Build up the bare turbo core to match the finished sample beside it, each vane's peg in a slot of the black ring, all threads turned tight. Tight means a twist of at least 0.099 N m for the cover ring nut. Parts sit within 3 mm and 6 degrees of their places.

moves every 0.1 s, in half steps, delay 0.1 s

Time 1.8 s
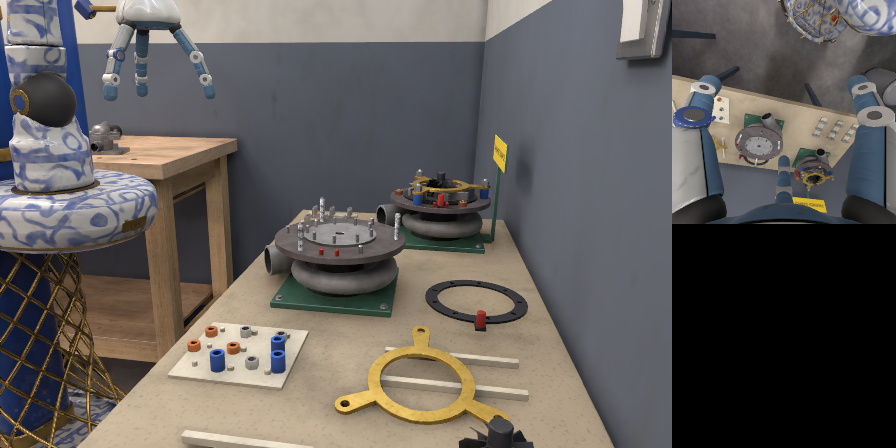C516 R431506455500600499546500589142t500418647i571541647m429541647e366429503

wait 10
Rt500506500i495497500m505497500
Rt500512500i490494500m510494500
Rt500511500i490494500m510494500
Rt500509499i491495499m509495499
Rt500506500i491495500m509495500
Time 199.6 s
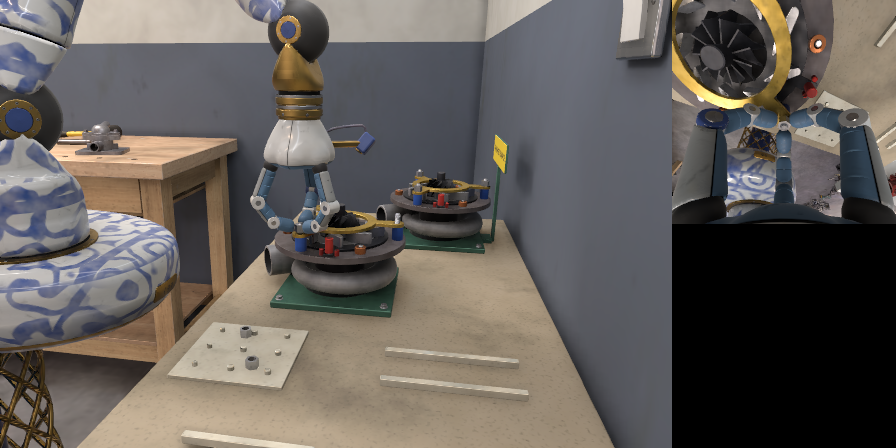C516 R488550418500600500493500400018t500483632i514508632m486508633e427435432

R500498500503384499500
R500500500501382498500i500500501
R500500500500382500500
R500500500500382500500
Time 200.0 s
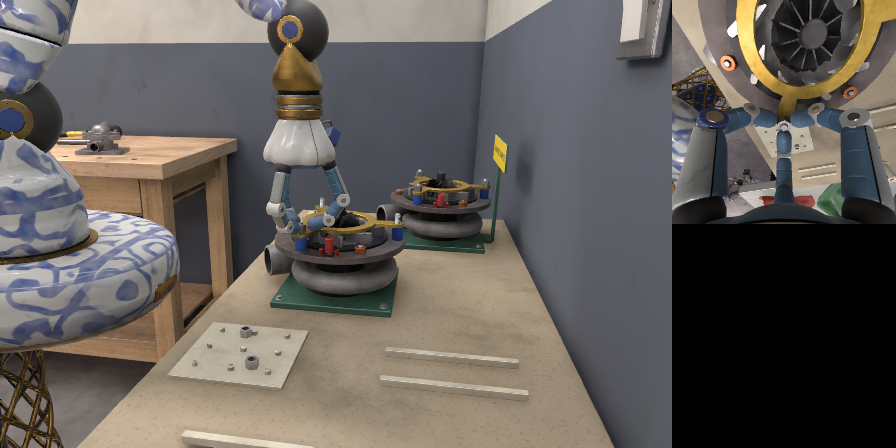C516 R488550418500600500577500436018t500483633i515508633m485509633e427435427

R500500500502382501500
R500500500502384501500
R500498500500384500500e501498492
R500498500500382500500
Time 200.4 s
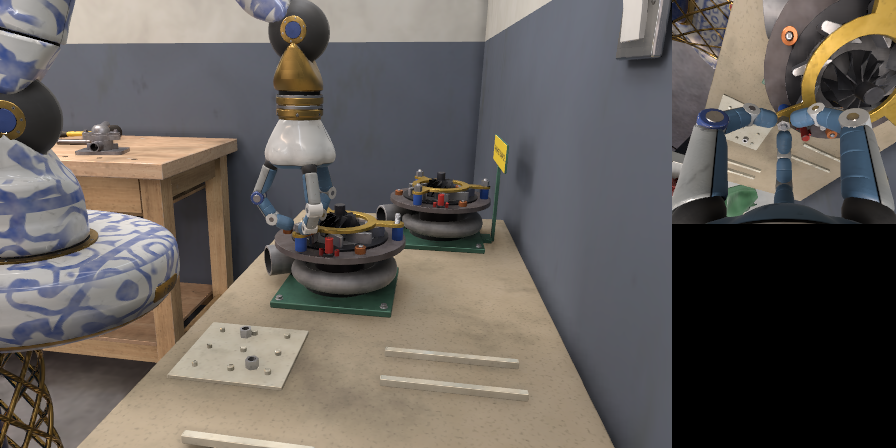C516 R488550418500600500600500504018t500483633i515508633m485509633e427434424

R500500500500382500500
R501500498502382501500
R500500500502382501500
R499500502500382500500
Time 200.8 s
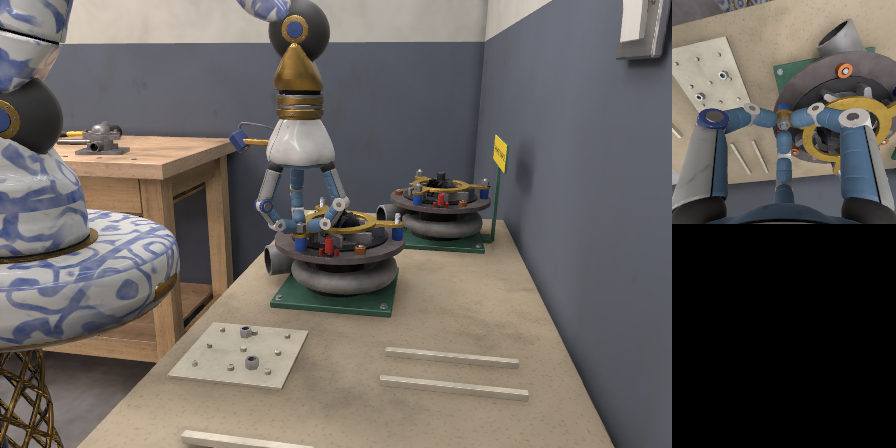C516 R488550418500600500554500584018t500483633i515508633m485509633e427434422

R500500500501384498500
R500500500501384498500
R500498500500384500500
R500498500500382500500
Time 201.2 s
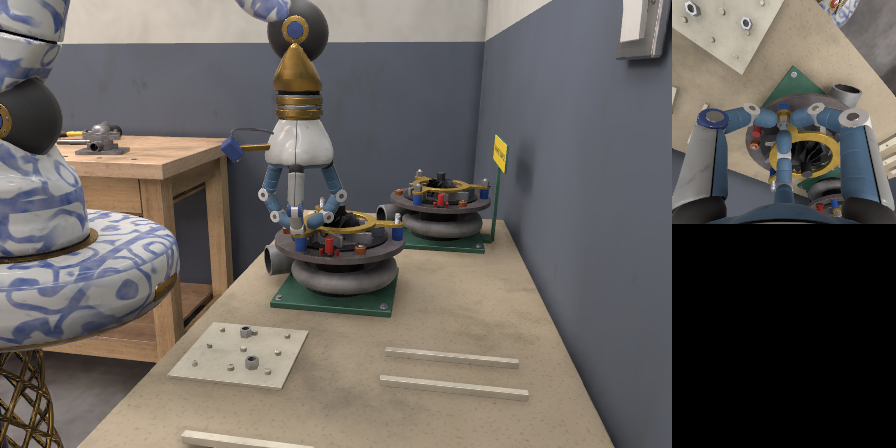C516 R488550418500600500474500597018t500483633i515508633m485509633e427434419

R500500500502382501500
R500500500502382501500
R500500500500390500500e499502496
R500500500500428500500
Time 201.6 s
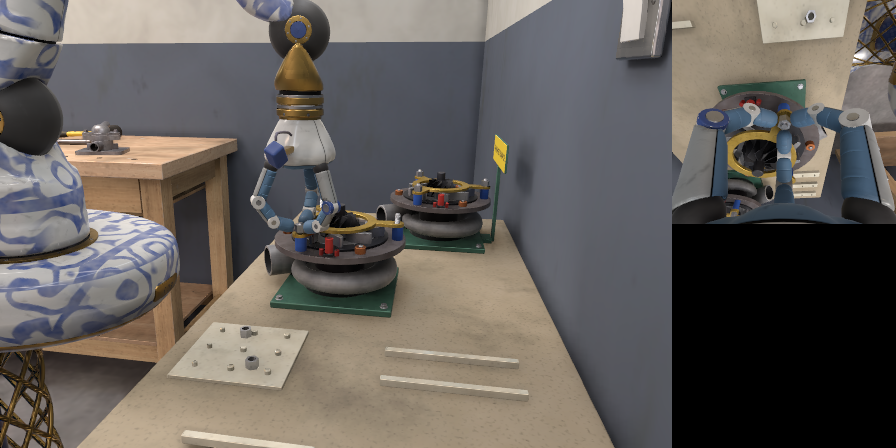C516 R488550418500600500413500549018t500483633i515508633m485509633e427434417

hold
hold
hold
R499500497t500505500i495498500m504497500
R499500497500504500500
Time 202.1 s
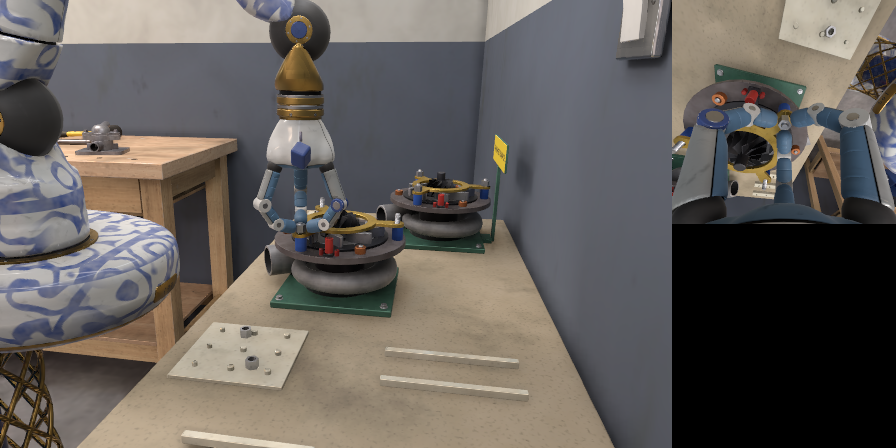C516 R488550418500600500411500545018t500483633i515508633m485509633e427434417

R499500497500518500500t500505500i495497500m504497500
R498500499500536500500t500499500i500500499m505498500
R500500500500570500500t500501499i497498498m503499498
R500500500498600499500t500504497i495497496m505497496
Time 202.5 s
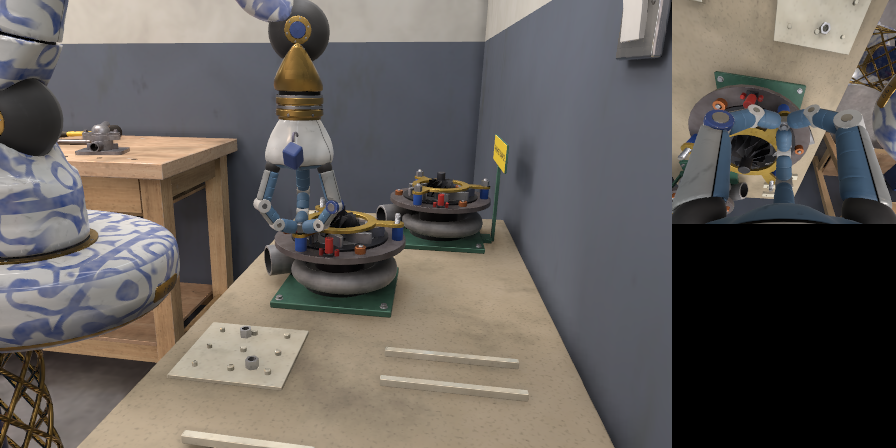C516 R488550418500600500426500567011t500486633i511506633m489507634e427434417

R501500498498618499500t500506496i493496495m506495494
R500498500500620500500i493496495
R500498500500622500500
R501498498500622500500
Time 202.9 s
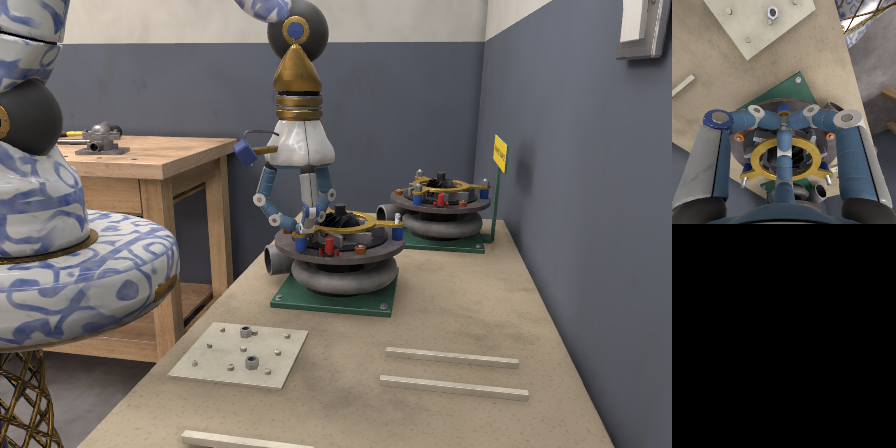C516 R488551418500600500501500600009t500488632i511506632m489507632e427434419

R501498498500622500500
R501498498500622500500
R501498498499620502500e501500520
R499498497499622502500
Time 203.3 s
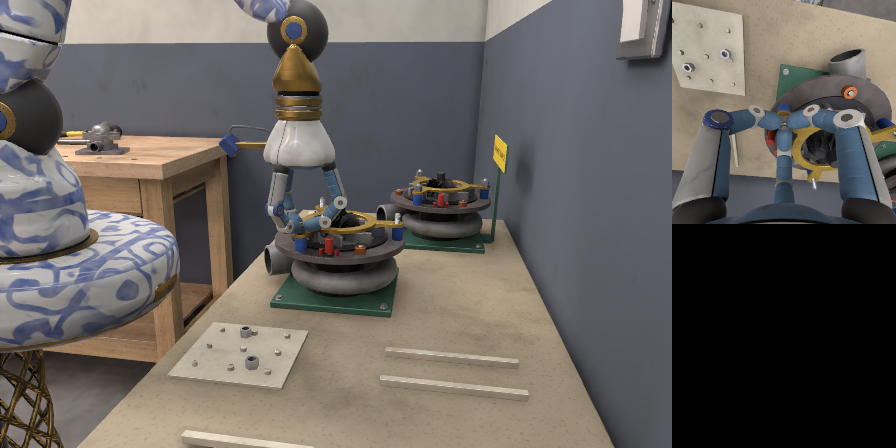C516 R488551418500600500570500571009t500488632i511506632m489507632e427434422

R499500497500622500500
R499500497500620500500
R499498497499620502500
R499498497499622502500
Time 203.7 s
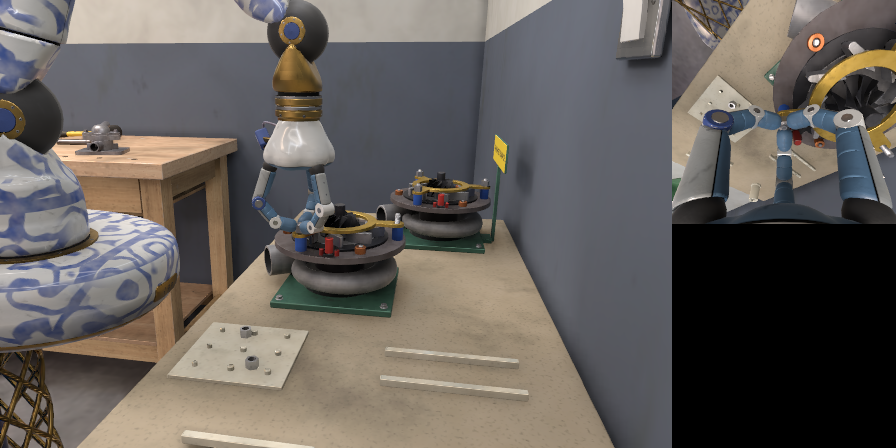C516 R488551418500600500600500493009t500488632i511506632m490507632e427434425

R499498497498622499500
R499500497498622499500
R498500499500622500500i492498495
R498498499500620500500e501504526
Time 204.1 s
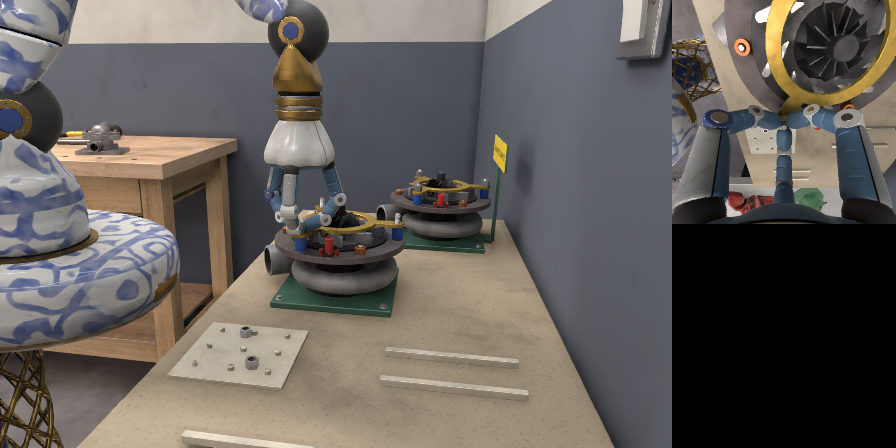C516 R488551417500600500549500413009t500487632i511505632m490506632e427435429

R498498499500620500500
R498500499499620502500
R499500497499622502500i493497496m505495496
R499498497500622500500
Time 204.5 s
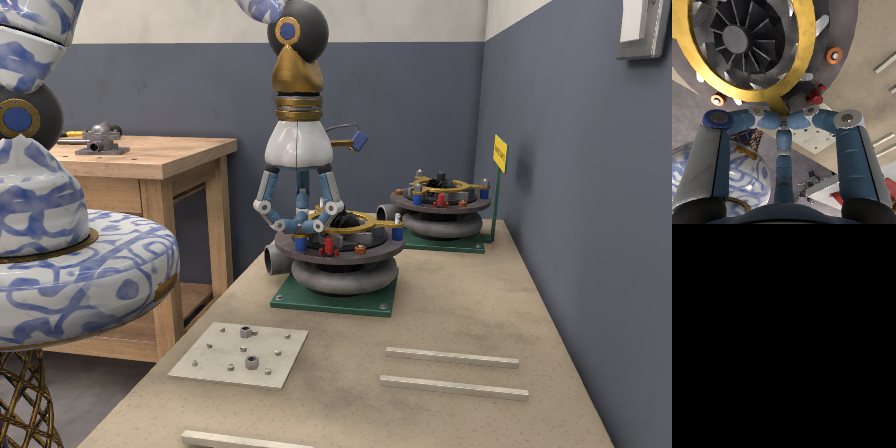C516 R488551417500600500476500403009t500487632i510506632m489506632e428436434

R498498499498620499500
R498500499498612499500
R500500500500572500500
R500498500500530500500
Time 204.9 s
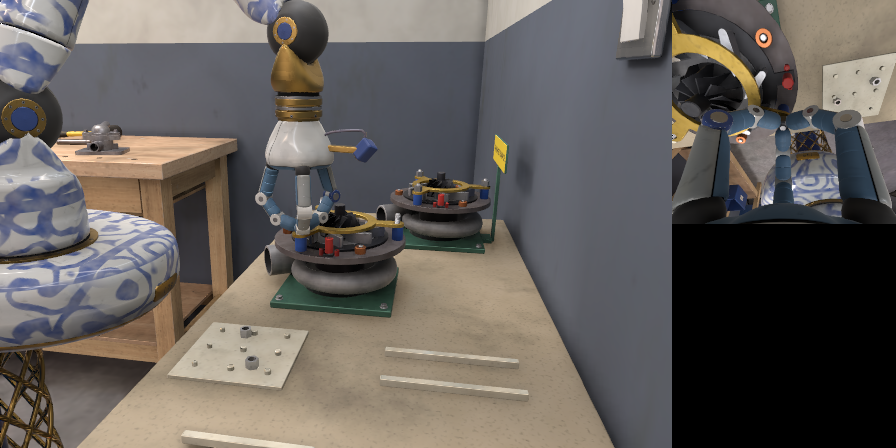C516 R488551417500600500413500451009t500487632i510506632m489505632e428437439

Rt500504497i496498497m505497496
Rt500504498i497498498m504497497
R500500500500498500500t500503499m503498498
R500500500500494500500t500501499i499499499m501499499
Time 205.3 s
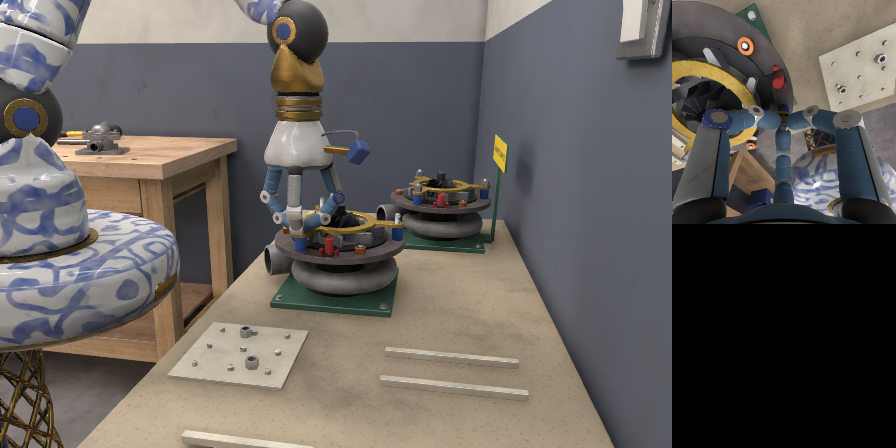C516 R488551417500600500410500456009t500487632i510506632m489505632e428437439

R500498500500486500500t500499500i500501500m499500500
R500498500500464500500i501501500
R500500500500438500500t500498500i502501500m499501500
R501500498500410500500t500497500m498501500
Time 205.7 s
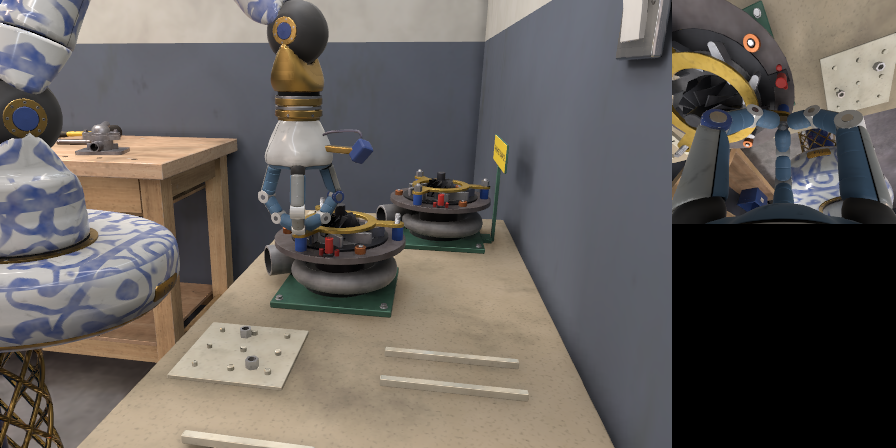C516 R488551417500600500424500435013t500485633i511507633m487506633e428437437

R498500499502394501500i502501500m498502500
R498498499502384501500m498501499
R500498500501382498500m499501500
R500500500501382498500i501500500
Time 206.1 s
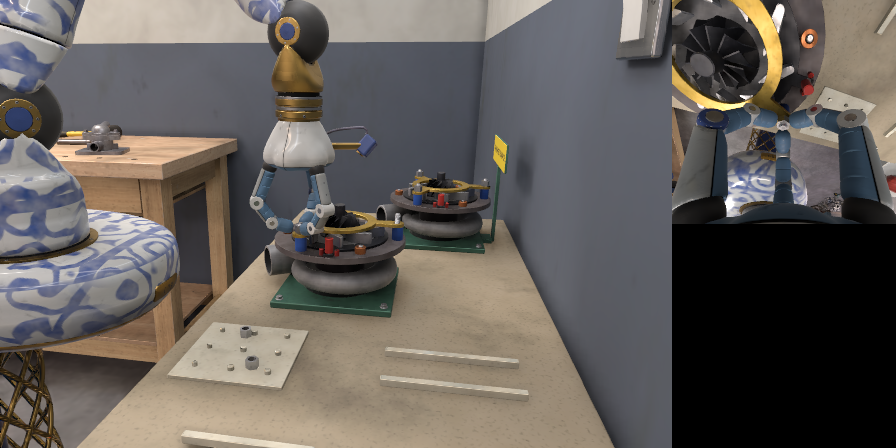C516 R488551417500600500484500401017t500483633i513508633m485507632e427435431

R500500500500384500500
R500500500500384500500i501500500m500501500
R500500500502382501500
R500500500502382501500
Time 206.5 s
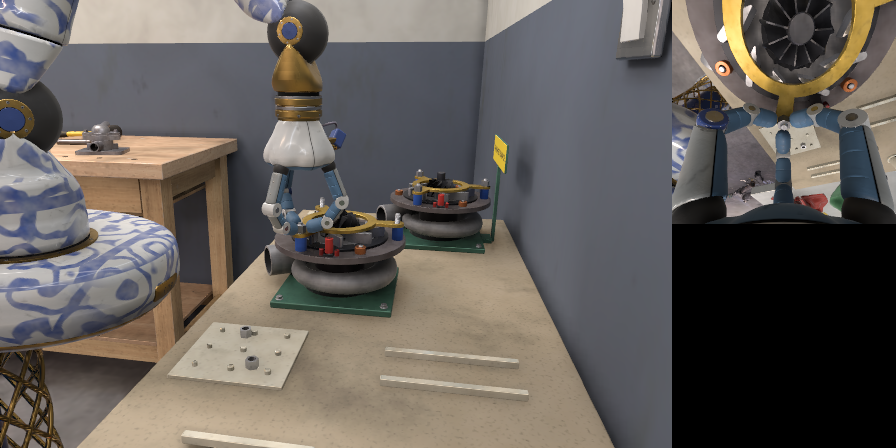C516 R488551417500600500562500422018t500483633i514508633m485508633e427434427

R501498498500382500500e499500491
R500498500500384500500
R500500500500382500500
R501500498502382501500
